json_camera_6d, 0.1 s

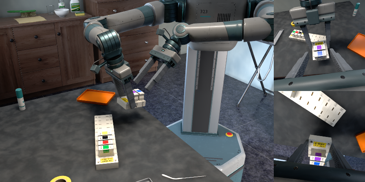R -37 39 1125, 23 81 54, -53 -36 77, 70. L 23 -30 1134, -62 78 -8, -54 -35 77, 72. Camera 614, -1 -90 -44
{"right": {"position": [-0.037, 0.039, 1.125], "rotation": [-0.814, 0.467, -0.345, -0.532, -0.362, 0.765], "gripper": 0.070}, "left": {"position": [0.023, -0.030, 1.134], "rotation": [-0.570, -0.521, -0.635, -0.537, -0.349, 0.768], "gripper": 0.072}}

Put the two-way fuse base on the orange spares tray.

{"right": {"position": [-0.047, 0.033, 1.137], "rotation": [-0.788, 0.488, -0.375, -0.572, -0.357, 0.738], "gripper": 0.060}, "left": {"position": [0.058, -0.071, 1.140], "rotation": [-0.571, -0.520, -0.635, -0.536, -0.350, 0.769], "gripper": 0.072}}
